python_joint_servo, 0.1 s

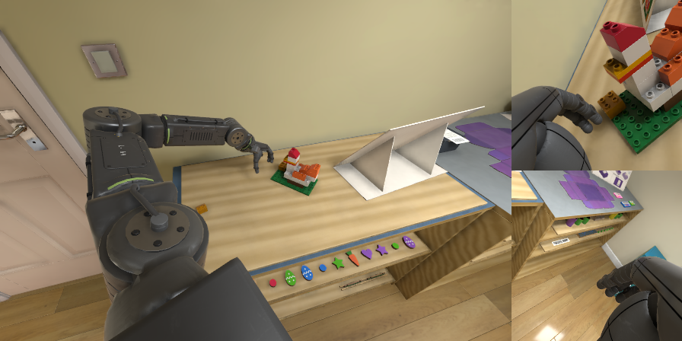R joints -10 123 19 108 104 -53 32, 503 -348 337, 0 0 -100, 100 0 0, 81, tips 13 -10 103, 18 89 104, 3 90 105, -11 90 102, -24 88 86. L joints 73 96 -93 98 86 -31 24, 452 518 84, 6 -19 -98, -96 -27 -1, 64, tips 12 -1 104, 20 -77 105, 6 -77 105, -8 -33 55, -18 -33 50. Torso joints 674. Base. Head 55 42. Camera 100 69 571, 43 61 -67, 82 -58 0
right.servo_j([-0.181, 2.143, 0.324, 1.883, 1.809, -0.918, 0.560])
right.gripper.move(0.081)
right.move_thumb(0.013, -0.010, 0.103)
right.move_index(0.018, 0.089, 0.104)
right.move_middle(0.003, 0.090, 0.105)
right.move_ring(-0.011, 0.090, 0.102)
right.move_little(-0.024, 0.088, 0.086)
left.servo_j([1.276, 1.671, -1.622, 1.706, 1.495, -0.542, 0.417])
left.gripper.move(0.064)
left.move_thumb(0.012, -0.001, 0.104)
left.move_index(0.020, -0.077, 0.105)
left.move_middle(0.006, -0.077, 0.105)
left.move_ring(-0.008, -0.033, 0.055)
left.move_little(-0.018, -0.033, 0.050)
torso.move(0.674)
base.move(0.000, 0.000, 0.000)
head.move(0.957, 0.733)

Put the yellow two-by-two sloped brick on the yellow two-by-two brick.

right.servo_j([-0.182, 2.144, 0.324, 1.883, 1.809, -0.917, 0.561])
left.servo_j([1.352, 1.912, -1.713, 1.867, 1.728, -0.552, 0.057])
left.move_middle(0.005, -0.078, 0.105)
